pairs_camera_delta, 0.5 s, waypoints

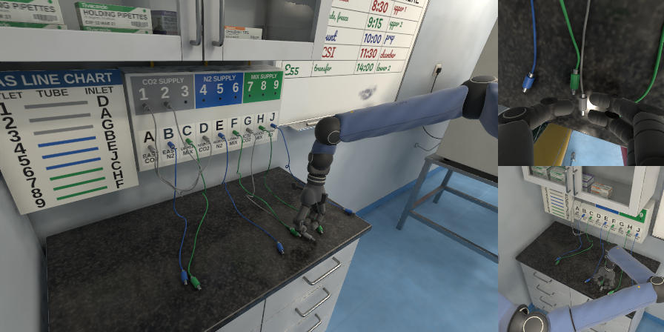R 203 224 906, -12 95 29, 69 -13 71, 22, tips 0 -23 159, 15 22 160, -15 22 160. Base. Camera 644, 7 -88 -47

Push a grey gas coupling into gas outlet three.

position x=-1 y=+25 z=+13 rotation rx=+0.2 ry=-0.1 rz=+0.3 grip=+1 index index_x=+0 index_y=+0 index_z=+0 middle middle_x=+0 middle_y=+1 middle_z=+0 | base forward=+0 left=+0 turn_left=+0.0
